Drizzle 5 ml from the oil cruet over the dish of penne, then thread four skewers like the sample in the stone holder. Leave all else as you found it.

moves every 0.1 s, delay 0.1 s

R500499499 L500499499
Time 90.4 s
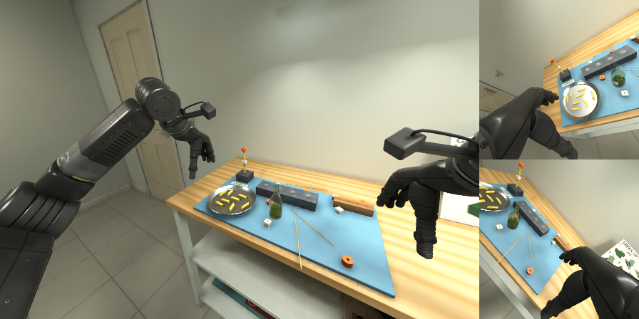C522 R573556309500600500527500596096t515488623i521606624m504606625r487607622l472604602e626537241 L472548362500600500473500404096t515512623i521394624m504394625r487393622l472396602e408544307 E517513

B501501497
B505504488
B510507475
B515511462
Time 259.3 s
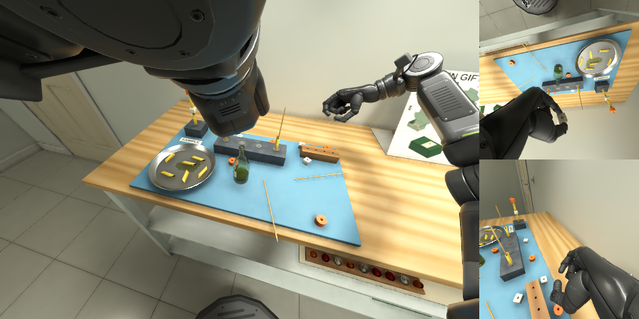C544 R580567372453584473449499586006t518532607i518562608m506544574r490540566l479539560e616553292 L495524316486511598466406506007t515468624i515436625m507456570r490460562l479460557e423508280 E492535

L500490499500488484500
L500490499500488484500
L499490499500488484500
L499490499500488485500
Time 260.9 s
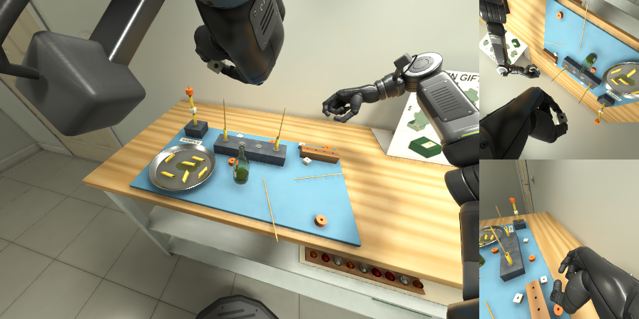C544 R580567372453584473449499586006t518532607i518562608m506544574r490540566l479539560e616554292 L495514317453531582421443476007t515468624i515436625m507456570r490460562l479460557e426502277 E492535

L501495504499489487500e503490492
L502494506499487485500e505490493
L503494506499487485500e506496498
L503495507499487484500e507500502
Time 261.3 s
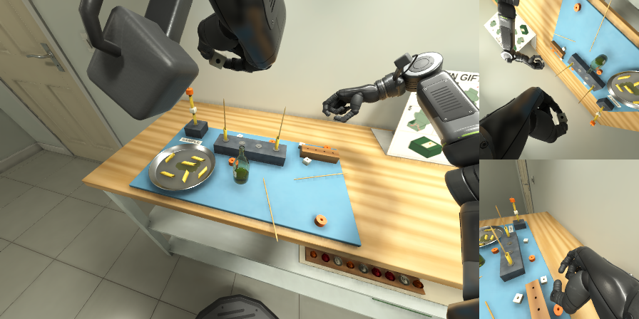C544 R580567372453584473449499586006t518532607i518562608m506544574r490540566l479539560e616553292 L496513319447541575417457465007t515468624i515436625m507456570r490460562l479460557e426499275 E492535

L502496507499487485500
L502496507499488485500
L502496507499488485500
L502496507499487485500
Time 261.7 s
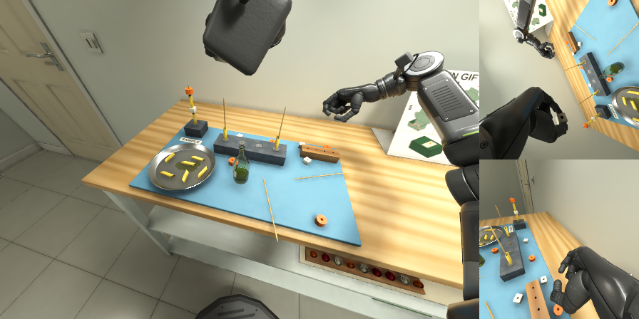C544 R580567372453584473449499586006t518532607i518562608m506544574r490540566l479539560e616553292 L497512322445554564417475450007t515468624i515436625m507456570r490460562l479460557e429499276 E492535

L502496507499487485500
L502496507499487485500
L502496507499487485500
L501496507498487485500
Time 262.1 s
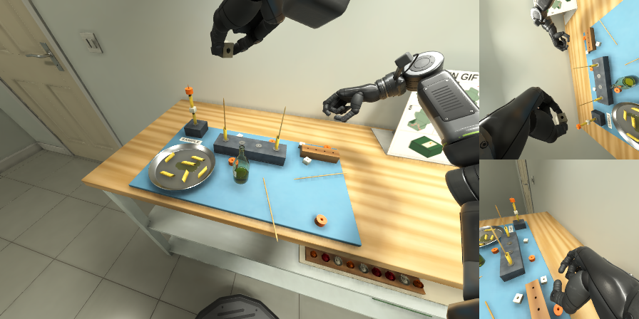C544 R580567372453584473449499586006t518532607i518562608m506544574r490540566l479539560e616553292 L498511325447567552425491435007t515468624i515436625m507456570r490460562l479460557e431499277 E492535

L501497507498488485500
L501496507499488485500
L501496507499487485500
L501496507499487485500e505499501
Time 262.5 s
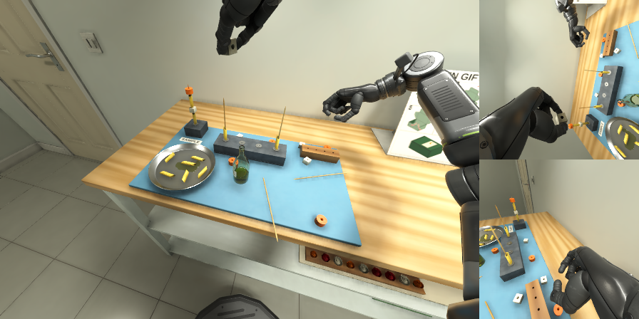C544 R580567372453584473449499586006t518532607i518562608m506544574r490540566l479539560e616553292 L500510328455579541437505422007t515468624i515436625m507456570r490460562l479460557e433500278 E492535

L501497508499487485500
L500498508499487485500
L499500509499488485500
L498502510499488484500
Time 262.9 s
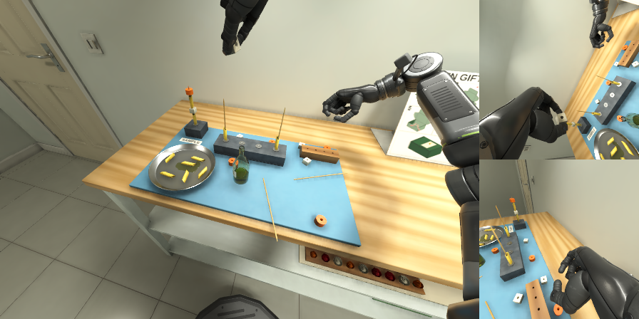C544 R580567372453584473449499586006t518532607i518562608m506544574r490540566l479539560e616553292 L501511332466589532455515412007t515468624i515436625m507456570r490460562l479460557e434501279 E492535

L497504512499488484500
L496506513499488484500
L495508513500489484500
L493510514500489484500
